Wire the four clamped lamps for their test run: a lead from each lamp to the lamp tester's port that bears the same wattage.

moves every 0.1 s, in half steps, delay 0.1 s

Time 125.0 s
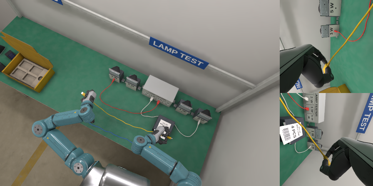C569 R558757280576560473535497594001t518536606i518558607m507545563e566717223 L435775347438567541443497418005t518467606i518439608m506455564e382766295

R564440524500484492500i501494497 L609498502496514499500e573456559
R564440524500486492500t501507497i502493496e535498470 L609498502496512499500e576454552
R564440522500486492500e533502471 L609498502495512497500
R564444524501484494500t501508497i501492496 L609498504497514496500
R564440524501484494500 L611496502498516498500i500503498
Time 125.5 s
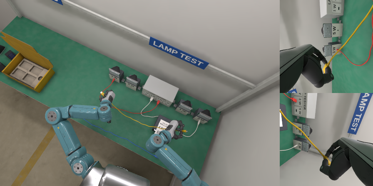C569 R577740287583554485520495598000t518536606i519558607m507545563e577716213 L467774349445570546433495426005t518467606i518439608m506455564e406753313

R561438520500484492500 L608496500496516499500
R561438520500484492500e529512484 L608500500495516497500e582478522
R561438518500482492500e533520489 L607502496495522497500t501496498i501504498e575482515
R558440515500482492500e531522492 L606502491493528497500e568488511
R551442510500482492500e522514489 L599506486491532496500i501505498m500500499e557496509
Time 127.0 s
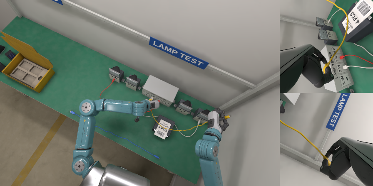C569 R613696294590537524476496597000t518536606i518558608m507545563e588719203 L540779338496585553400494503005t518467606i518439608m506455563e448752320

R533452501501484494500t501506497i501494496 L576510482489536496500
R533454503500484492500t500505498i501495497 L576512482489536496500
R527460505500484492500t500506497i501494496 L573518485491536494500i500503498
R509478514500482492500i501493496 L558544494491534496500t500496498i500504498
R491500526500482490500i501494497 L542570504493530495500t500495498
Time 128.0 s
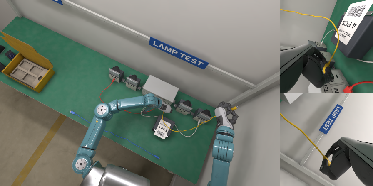C569 R615689302585527545453500588001t518536606i519558608m507545563e587721207 L563799335522590537411502546005t518467606i518439608m506455563e464768318

Lt500497499
Lm500500501
hold
hold
L500500500500502500500
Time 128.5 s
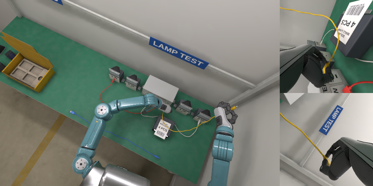C569 R615689302585527546452500588001t518535606i519558608m507545563e588721207 L563799335521590538411502546005t518467606i518439608m506455564e464769318

hold
L500510500
L500524502e498504500
L501544506500500502500
L502560508501500504500
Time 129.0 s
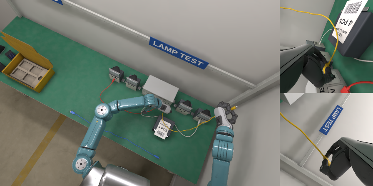C569 R615689302585527546452500588001t518535606i519558608m507545563e588721207 L563804336521590537412501547005t518467606i518439608m506455564e464770318

L504564507
L506550511500502502500
L507532515
L507514513
L504506507
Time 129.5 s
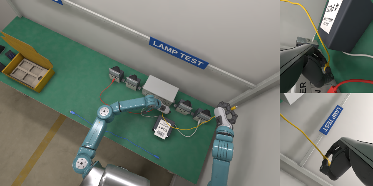C569 R615689302585527546452500588001t518535606i519558608m507545563e588721207 L564815339520591537412500548005t518467606i518439608m506455564e466775317

hold
hold
hold
hold
hold
hold
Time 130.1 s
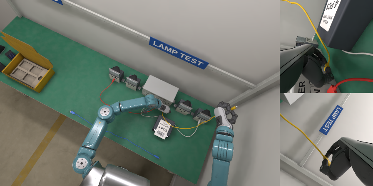C569 R615689302585527546452500588001t518535606i519558608m507545563e588721207 L565816339520591538412500548005t518467606i518439608m506455564e467776317

L500498498504500499500
L499496496507500496500
L496496493511500494500
L496496493513500493500
L500498498511500494500
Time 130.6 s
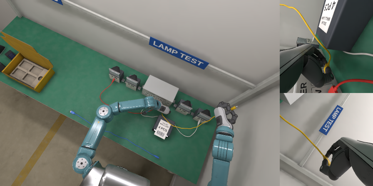C569 R615689302585527546452500588001t518535606i519558608m507545563e588721207 L564815338523587544412499548005t518467606i518439608m506455564e463776318

L503500505507500496500
L506502507
L506500507
hold
L500500502
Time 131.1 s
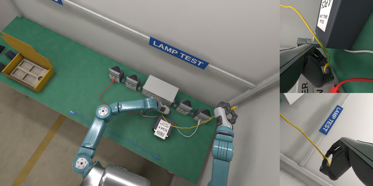C569 R615689302585527546452500588001t518535606i519558608m507545563e588721207 L565815340525585547412499548005t518467606i518439608m506455564e464776318

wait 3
L500502502
L501502504
L501500504
L503500504
L503500505
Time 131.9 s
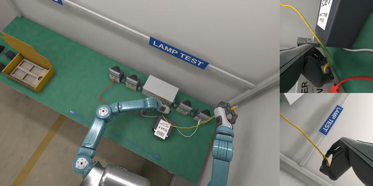C569 R615689302585527546452500588001t518535606i519558608m507545563e588721207 L566815341525585547412499548005t518467606i518439608m506455564e464776318

L503500505
L502502508t500496498
L502502508t500495498i501505498m500500499
L502504508t500494497i501506498
Lt500495498i501505498
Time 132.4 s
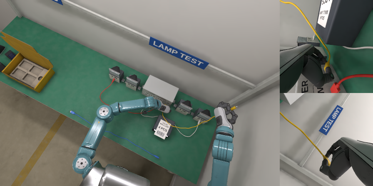C569 R615689302585527546452500588001t518535606i519558608m507545563e588721207 L566815342525585547412499548005t519467606i519440608m506455563e465776317

Lt499494498i500506498
Lt500493497i501507497
Lt500492497
Lt500492496
Li501508496
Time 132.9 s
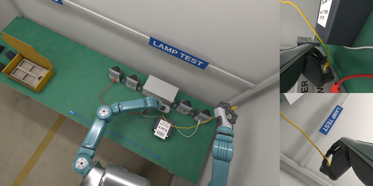C569 R615689302585527546452500588001t518535606i519558608m507545563e588721207 L566815342525585547412499548005t519467606i519440608m506455563e465776317

hold
hold
hold
hold
L497500496
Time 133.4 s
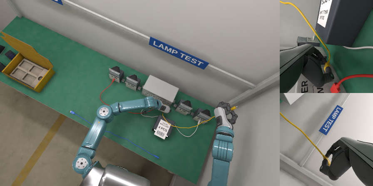C569 R615689302585527546452500588001t518535606i519558608m507545563e588721207 L566815342525585547412499548005t519467606i518440607m506455563e465776317

L494500489500500500500
L493500485498504500500t499493497i501507497
L496500489498508498500t500496498i501504498e491496504
L499500496498506498500i501503499
L501500504t500497498
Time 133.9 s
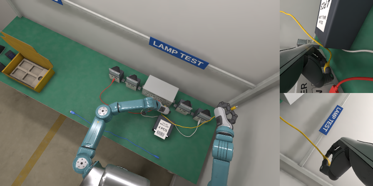C569 R615689302585527546452500588001t518535606i519558608m507545563e588721207 L565815339527585545414500551005t518467606i518439608m506455563e463776318

L503500505
R500500500 L503500504
hold
L500500502
hold
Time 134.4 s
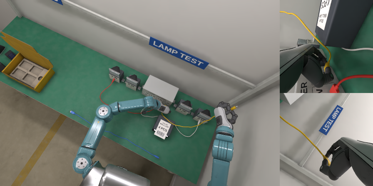C569 R615689302585527546452500588001t518535606i519558608m507545563e588721207 L566815340527585545414500551005t518467606i519439608m506455563e464776318

hold
hold
hold
L500500498497496495500
L497500496494492489500
L498500500496492491500
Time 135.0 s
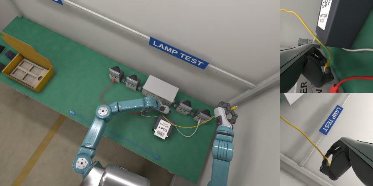C569 R615689302585527546452500588001t518535606i519558608m507545563e588721207 L566815340528585544413503549005t518467606i519439608m506455563e463776318

L503500504
L503500505
L503500504
L501500504
L503500504
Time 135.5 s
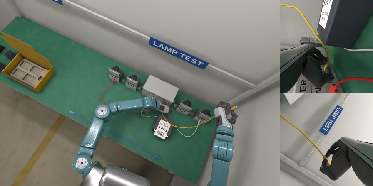C569 R615689302585527546452500588001t518535606i519558608m507545563e588721207 L566815341529585544412506547005t518467606i519439608m506455563e462778318

L503500505
L501502506i500504498m500500501
L502502508t500496498i500505497
L502504508t500495498i501506497m501500500
Lt500494498i501507497m500500499
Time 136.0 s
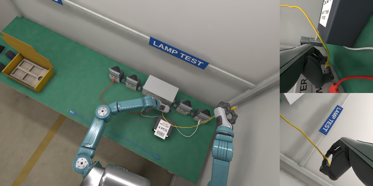C569 R615689302585527546452500588001t518535606i519558608m507545563e588721207 L567815342529585544412506547005t519467606i518439608m506455564e463778318

L500502502t500497499i501504498
hold
hold
hold
Li500504499m500500501
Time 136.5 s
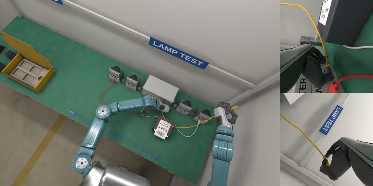C569 R615689302585527546452500588001t518535606i519558608m507545563e588721207 L567815342529585544412506547005t519467606i518439608m506455563e463778318

hold
hold
Lt500496499i501505498
Lt500497499i501504498
Lt500496498i501505497m500500499
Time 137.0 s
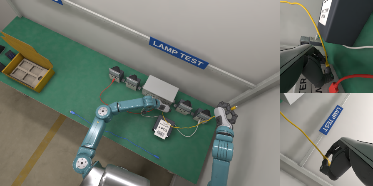C569 R615689302585527546452500588001t518535606i519558608m507545563e588721207 L567815342529585544412506547005t519467606i518439608m506455564e463778318

Li501504498
Lt499497499
R500502502 L500498498
R501506504e500496498 L496492493m500500501
R500512510 L494480489t500497499
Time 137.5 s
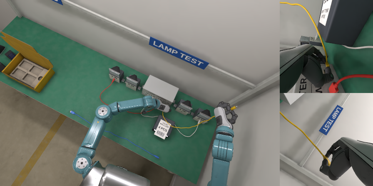C569 R615690302585527546452500588001t518535606i519558608m507545563e588721207 L566815342529585544412506547005t518467606i519439608m506455563e463778318

R499520516 L494458489499500504500
R497532527 L496436491499500506500
R499542537 L498418492500500508500
R499550543 L502414498500498508500
R500564551 L509432514498498509500
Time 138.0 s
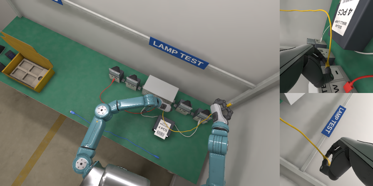C569 R615699310585527546453500588001t518535606i519558608m507545563e589725210 L565798340525586544411502546005t518467606i519439608m506455564e465768318

R499568555 L516458529
R499562553 L520484537496500503500
R498548541 L517500535496500503500t500496498
R499532527e497508513 L513504526t501495498i501505498m500500499
R499520515 L507504515t501494497i501506497
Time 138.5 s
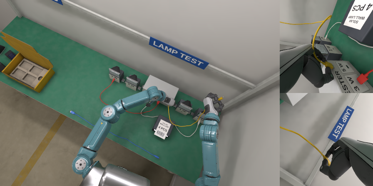C569 R615712321585527546453500588001t518535606i519558608m507545563e589731216 L569793347521589541411500546005t518467606i519440608m506455564e474764314

L501506506498500500500t500496498i500504498
R500502502 L500510500t500497499
L500514498498498502500i500504499
L500514498496498503500m500500501
L498518498t500496499
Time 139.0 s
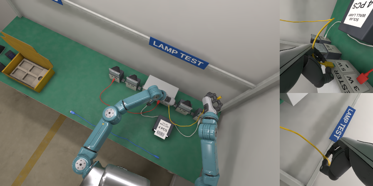C569 R615714323585526546452500588001t518535606i519558608m507545563e589731217 L569795347520590539411500546005t518467606i518440607m506455563e477765312

L498520500496500503500t500495498i501505498
R500502502 L498524500496500503500t500494498i501506498m500500499
L498528500496500503500t501493497i501507497
L498530502i501508497
L499530504497500505500t502492497
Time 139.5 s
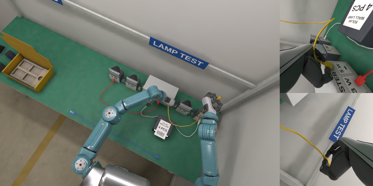C569 R614713322585526546452500588001t518535606i519558608m507545563e589731217 L569796346521590537411501546004t516466605i518440607m506455563e476766313

hold
L501528504
Lt503495500i501507497
Lt501497501
Li501503500
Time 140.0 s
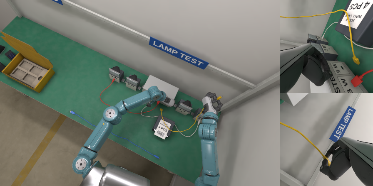C569 R615714323585527546453500588001t518535606i519558608m507545563e589731217 L569799346519591536411500546000t519460603i519447604m506455562e477767313

Lt499496499i500503499
R500502502 Li501504499
R501502504 Lt499495498i500505498
Li501505499
R500502502
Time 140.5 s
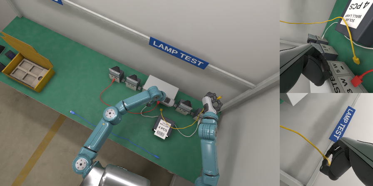C569 R615714323585527546452500588001t518535606i519558608m507545563e589731217 L569799346519591536411500546000t519459604i519448606m506455562e477767313

Lt500494498i501505498
Lt500493497i501506497
hold
hold
Li500506497
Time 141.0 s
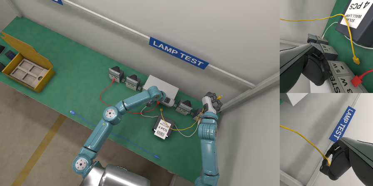C569 R615714323585527546452500588001t518535606i519558608m507545563e589731217 L569799346519591536411500546000t519459605i521449606m506455562e477767313

hold
hold
L496488503e496486501
L494474499t499500500i500498499m500501503
L487450497t498509501i498488501m500501507
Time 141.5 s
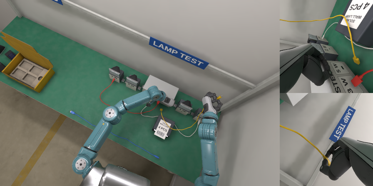C569 R615714323585527546452500588001t518535606i519558608m507545563e589731217 L568797346519591537411500546000t519459605i519449606m506456563e476765313

R498500500 L476436495498498500500t499513501i498483501m500501510
R493490497502500498500 L451436492500488500500t499514502
R487478495503498495500 L425448491500478500500m500500505
R480464492505496493500 L404468491500472500500t500504500
R478458490506496491500 L398484490500468500500e385484526
